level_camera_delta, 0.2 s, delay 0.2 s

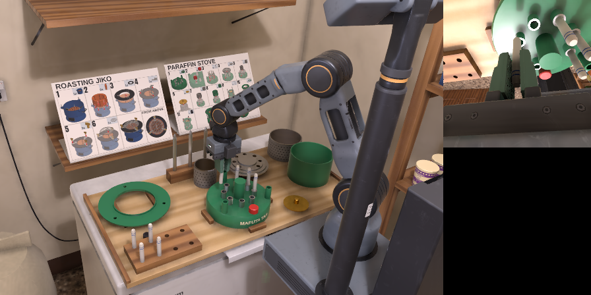R 41 747 1128, -1 100 0, 86 1 51, 11. Base. Camera 925, 3 52 86, 100 -5 0

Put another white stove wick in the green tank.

R519511522501500500496 B500500500
